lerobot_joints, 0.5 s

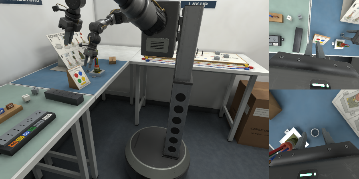R joints 90 11 -108 86 -49 -4 -77, 583 7 904, 19 36 -91, 88 -47 0, 52. L joints 137 47 -121 130 -67 3 -15, 494 300 1135, 41 -4 -91, -10 -100 0, 13. Torso joints 759. Base. Camera -65 1027 1292, 23 -86 -45, -96 -27 1
{"right_j1.pos": 90.2, "right_j2.pos": 10.7, "right_j3.pos": -107.9, "right_j4.pos": 86.1, "right_j5.pos": -48.9, "right_j6.pos": -4.1, "right_j7.pos": -77.1, "right_grip.pos": 47, "left_j1.pos": 136.5, "left_j2.pos": 46.9, "left_j3.pos": -120.8, "left_j4.pos": 130.0, "left_j5.pos": -67.5, "left_j6.pos": 3.2, "left_j7.pos": -15.5, "left_grip.pos": 12, "t1.pos": 759.5, "forward.pos": 0.0, "left.pos": 0.0, "turn_left.pos": 0.0}

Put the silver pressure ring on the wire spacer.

{"right_j1.pos": 88.7, "right_j2.pos": 10.4, "right_j3.pos": -108.6, "right_j4.pos": 85.2, "right_j5.pos": -47.9, "right_j6.pos": -4.9, "right_j7.pos": -78.1, "right_grip.pos": 41, "left_j1.pos": 136.5, "left_j2.pos": 46.9, "left_j3.pos": -120.8, "left_j4.pos": 129.9, "left_j5.pos": -67.5, "left_j6.pos": 3.2, "left_j7.pos": -15.5, "left_grip.pos": 12, "t1.pos": 759.4, "forward.pos": 0.0, "left.pos": 0.0, "turn_left.pos": 0.0}
